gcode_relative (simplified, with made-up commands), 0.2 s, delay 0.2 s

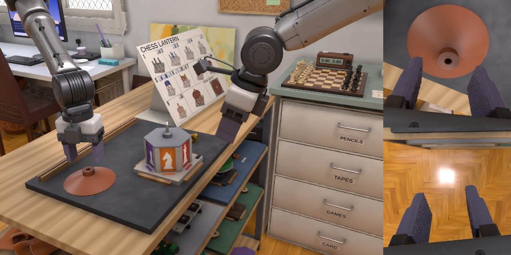R 255 -77 206, -11 30 -95, 94 34 0, 44. L 127 251 92, 0 -1 -100, 51 -86 1, 56. Base. Camera -287 -407 513, 71 56 -43, 61 -79 -2

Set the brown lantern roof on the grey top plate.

T2 G91 G1 X-0.7 Y-0.4 Z-14.5 A0.0 B0.0 C0.0 S42.4
